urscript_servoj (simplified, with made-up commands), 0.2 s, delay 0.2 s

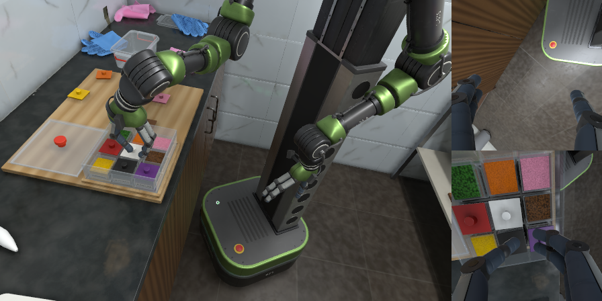R joints -38 24 79 -32 -91 -113, 541 76 975, -8 5 -100, -83 56 10, 19, tips 0 -19 145, 12 17 147, -12 17 147. L joints 2 -50 111 -1 -80 -2, 121 223 787, 38 0 -93, -93 0 -38, 126, tips 0 75 145, 12 -74 147, -12 -74 147. Torso joints 745. Base. Camera 597 633 1537, -35 -61 -71, -91 39 12
right: servoj([-0.6557, 0.4211, 1.3870, -0.5672, -1.5896, -1.9688])
right: rq_move(217)
right: set_thumb([0.000, -0.019, 0.145])
right: set_index([0.012, 0.017, 0.147])
right: set_middle([-0.012, 0.017, 0.147])
left: servoj([0.0381, -0.8660, 1.9445, -0.0128, -1.3905, -0.0329])
left: rq_move(0)
left: set_thumb([0.000, 0.075, 0.145])
left: set_index([0.012, -0.074, 0.147])
left: set_middle([-0.012, -0.074, 0.147])
set_torso([0.745])
set_base([0.000, 0.000, 0.0000])

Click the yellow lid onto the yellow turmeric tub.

right: servoj([-0.4412, 0.3487, 1.4928, -0.5776, -1.5740, -2.0332])
right: rq_move(222)
right: set_thumb([0.000, -0.017, 0.145])
right: set_index([0.012, 0.017, 0.146])
right: set_middle([-0.012, 0.015, 0.146])
left: servoj([0.0409, -0.8658, 1.9441, -0.0138, -1.3902, -0.0352])
